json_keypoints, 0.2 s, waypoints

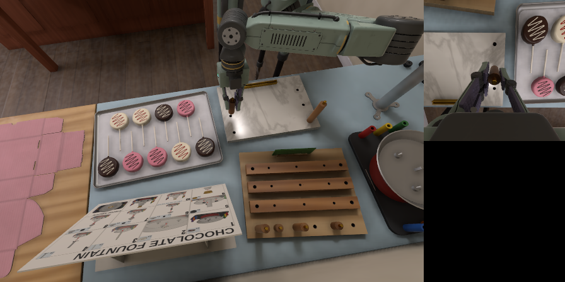R 486 -209 107, 21 0 -98, 0 -100 0, 20. Base. Camera 864 -314 694, -40 3 -92, 15 99 -4
{"arm": {"points": [460.7, -208.7, 224.5, 485.9, -188.6, 107.1, 485.8, -229.0, 107.1]}, "base": [0.0, 0.0, 0.000]}

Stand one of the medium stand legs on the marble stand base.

{"arm": {"points": [456.7, -208.7, 213.3, 482.8, -198.8, 96.1, 482.8, -218.8, 96.1]}, "base": [0.1, 0.0, 0.000]}
